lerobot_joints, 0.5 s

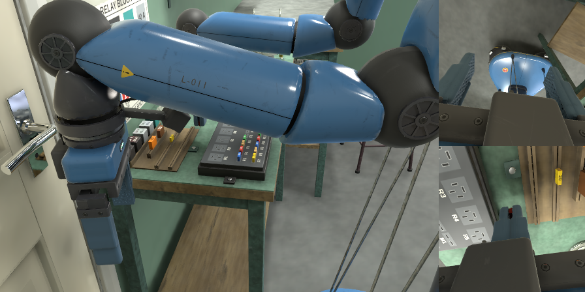R joints 14 5 91 0 -95 -89, 458 -310 882, 0 0 -100, 97 -26 0, 4. L joints -5 21 87 0 -109 5, 559 171 987, 0 0 -100, 0 -100 0, 94. Torso joints 805. Base. Camera 438 538 1303, -2 -86 -51, -100 5 -4
{"right_j1.pos": 14.1, "right_j2.pos": 4.9, "right_j3.pos": 90.7, "right_j4.pos": 0.0, "right_j5.pos": -95.4, "right_j6.pos": -89.0, "right_grip.pos": 4, "left_j1.pos": -5.3, "left_j2.pos": 21.5, "left_j3.pos": 87.1, "left_j4.pos": 0.0, "left_j5.pos": -108.6, "left_j6.pos": 5.3, "left_grip.pos": 100, "t1.pos": 805.0, "forward.pos": 0.0, "left.pos": 0.0, "turn_left.pos": 0.0}

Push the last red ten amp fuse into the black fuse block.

{"right_j1.pos": 11.3, "right_j2.pos": -10.2, "right_j3.pos": 106.8, "right_j4.pos": 0.0, "right_j5.pos": -96.7, "right_j6.pos": -86.2, "right_grip.pos": 0, "left_j1.pos": -5.3, "left_j2.pos": 21.5, "left_j3.pos": 87.0, "left_j4.pos": 0.0, "left_j5.pos": -108.6, "left_j6.pos": 5.3, "left_grip.pos": 100, "t1.pos": 805.0, "forward.pos": -0.1, "left.pos": 0.1, "turn_left.pos": 0.0}
